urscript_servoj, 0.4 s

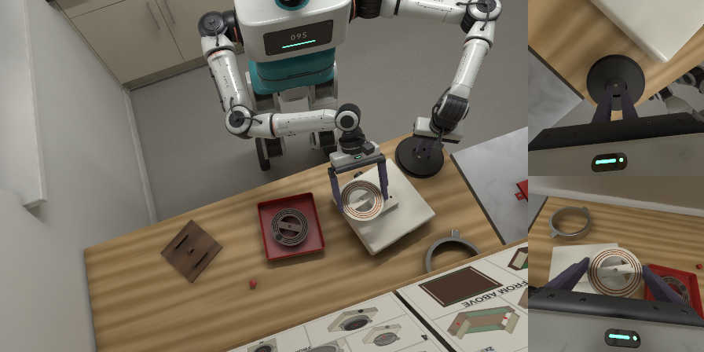R joints 79 -3 -73 77 -146 87 66, 621 87 152, 69 7 -72, 10 -100 0, 123. L joints 97 62 -101 99 -88 84 13, 466 347 50, 0 0 -100, -39 -92 0, 18. Torso joints 360. Base. Camera 899 -142 1181, -37 -3 -93, 17 98 -10
servoj([1.3769, -0.0437, -1.2730, 1.3459, -2.5460, 1.5251, 1.1527]) # right
rq_move(10) # right
servoj([1.6882, 1.0861, -1.7709, 1.7208, -1.5334, 1.4655, 0.2291]) # left
rq_move(219) # left
set_torso([0.360])
set_base([0.000, 0.000, 0.0000])

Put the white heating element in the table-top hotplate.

servoj([1.4910, -0.2916, -1.4265, 1.0248, -2.4515, 1.4145, 1.2621]) # right
rq_move(30) # right
servoj([1.6903, 1.0865, -1.7696, 1.7207, -1.5312, 1.4680, 0.2286]) # left
